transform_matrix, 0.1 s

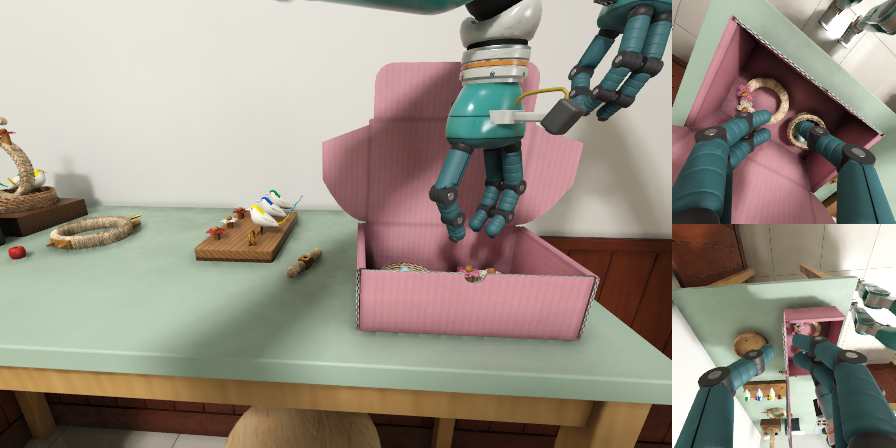R 639 -272 237, 1 25 -97, -100 1 0, 19, tips 0 -18 145, 12 17 146, -12 17 146. L 548 -120 107, 0 -1 -100, -54 84 -1, 28, tips 0 23 145, 12 -22 146, -12 -22 146. Base. Head 5 19. Camera 197 7 224, 94 8 -32, 8 -100 0
right matrix: -0.005 -1.000 0.006 0.639 -0.968 0.007 0.250 -0.272 -0.250 -0.004 -0.968 0.237; gripper: 0.019; thumb: 0.000 -0.018 0.145; index: 0.012 0.017 0.146; middle: -0.012 0.017 0.146
left matrix: -0.840 -0.543 0.005 0.548 -0.543 0.840 -0.012 -0.120 0.002 -0.012 -1.000 0.107; gripper: 0.028; thumb: 0.000 0.023 0.145; index: 0.012 -0.022 0.146; middle: -0.012 -0.022 0.146
base: 0.000 0.000 0.000
head: 0.080 0.331

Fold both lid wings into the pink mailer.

right matrix: -0.005 -1.000 0.006 0.639 -0.968 0.007 0.249 -0.271 -0.249 -0.004 -0.968 0.237; index: 0.012 0.017 0.147; middle: -0.012 0.018 0.147
left matrix: -0.957 -0.290 0.000 0.554 -0.290 0.956 -0.039 -0.096 0.011 -0.037 -0.999 0.133; gripper: 0.021; thumb: 0.000 0.020 0.145; index: 0.012 -0.018 0.146; middle: -0.012 -0.019 0.146
